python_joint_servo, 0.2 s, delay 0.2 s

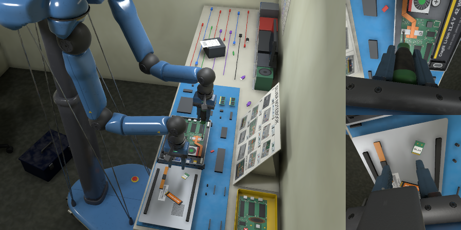R joints 5 1 104 0 -105 -95, 436 -249 110, 0 0 -100, 100 -1 0, 44. L joints -27 22 86 0 -109 112, 511 -3 170, 0 0 -100, -100 9 0, 30. Torso joints 835. Base. Camera 624 -1194 1259, -15 73 -67, 98 20 -1
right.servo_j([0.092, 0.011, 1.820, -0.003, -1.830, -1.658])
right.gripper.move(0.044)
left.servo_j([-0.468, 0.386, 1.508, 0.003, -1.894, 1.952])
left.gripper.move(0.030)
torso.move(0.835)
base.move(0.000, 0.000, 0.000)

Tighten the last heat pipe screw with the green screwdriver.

left.servo_j([-0.467, 0.391, 1.496, 0.004, -1.888, 1.026])
left.gripper.move(0.020)
